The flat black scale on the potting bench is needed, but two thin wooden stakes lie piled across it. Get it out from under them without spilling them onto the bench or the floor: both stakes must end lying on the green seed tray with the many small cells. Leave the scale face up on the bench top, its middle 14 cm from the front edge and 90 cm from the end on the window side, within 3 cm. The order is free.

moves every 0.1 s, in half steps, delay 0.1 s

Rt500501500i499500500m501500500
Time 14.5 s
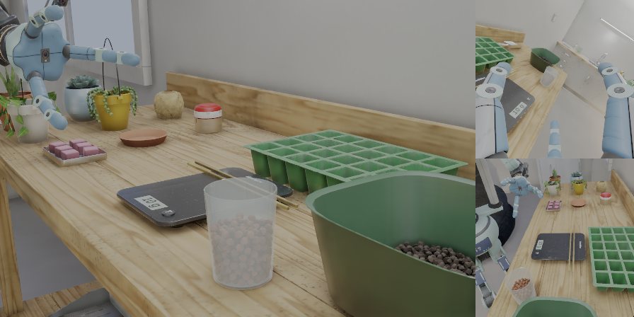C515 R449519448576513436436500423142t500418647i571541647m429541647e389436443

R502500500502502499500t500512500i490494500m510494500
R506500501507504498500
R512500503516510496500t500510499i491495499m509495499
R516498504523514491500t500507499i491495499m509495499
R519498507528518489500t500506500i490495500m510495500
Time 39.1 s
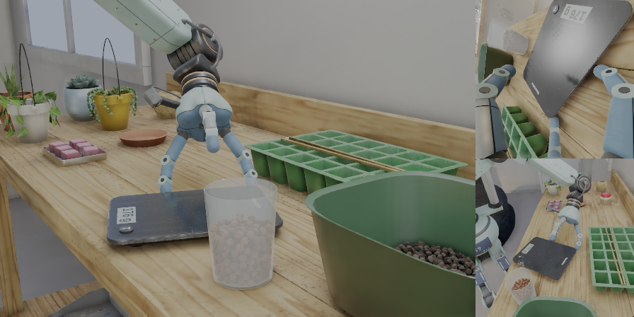C515 R490560455512564424490577563131t500425647i565538646m438535647e426474455

Rm501499501
Rm501500500
R496494507m500501500
R491486520m499501500
R488466530m497502499
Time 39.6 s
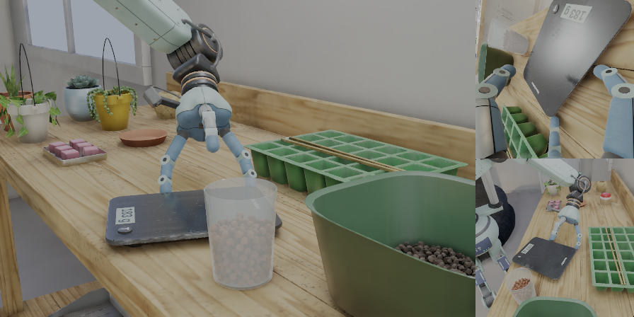C515 R490560456512564424490577563131t500425647i565538646m439535648e425474455

R491442529
R492428523
R491424520
R494434517
R495454513
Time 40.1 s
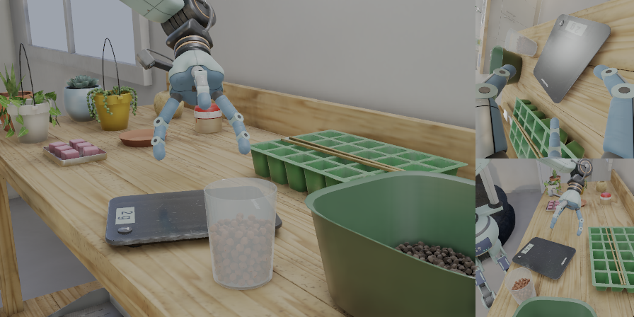C515 R487544463512564425490577564133t500425647i565538646m436537647e421468456

R498474508
hold
R500498500
hold
hold
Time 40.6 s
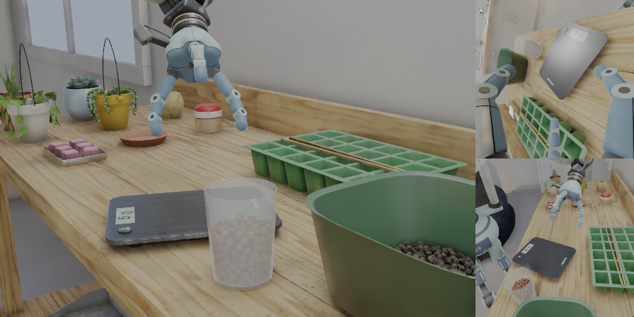C515 R486538465512564424490577563133t500425647i565538646m436537647e419466456

hold
hold
hold
hold
hold
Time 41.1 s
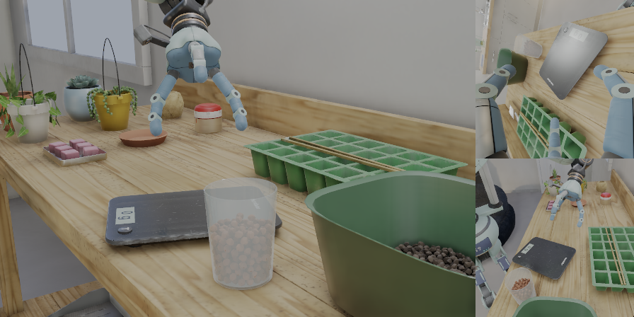C515 R486538465512564424490577563133t500425647i565538646m436537647e419466456

hold
hold
hold
hold
hold
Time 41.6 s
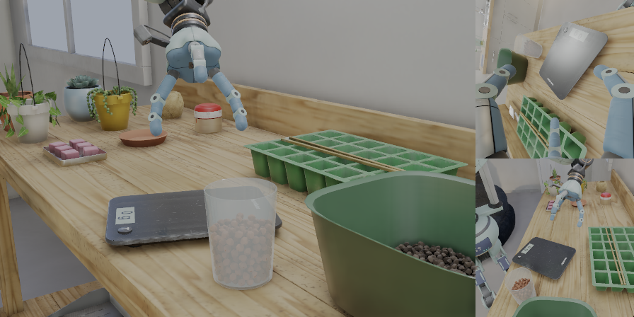C515 R486538465512564424490577563133t500425647i565538646m436537647e419466456

done
